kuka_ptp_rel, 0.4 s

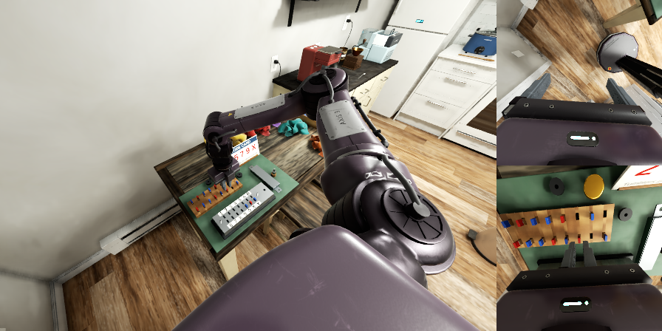R joints 98 49 -119 96 -67 3 138, 484 -266 72, -1 0 -100, -1 -100 0, 14. L joints 155 38 -143 102 -76 44 89, 469 275 367, 0 0 -100, -74 -67 0, 110. Torso joints 839. Base. Head -42 48. Camera 115 -53 658, 50 -45 -74, -67 -75 0

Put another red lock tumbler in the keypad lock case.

R: PTP_REL {A1 -3.12, A2 -1.72, A3 -0.22, A4 -3.18, A5 2.41, A6 -0.83, A7 -1.12}
L: PTP_REL {A1 0.01, A2 0.07, A3 -0.03, A4 0.04, A5 0.01, A6 -0.05, A7 -0.01}
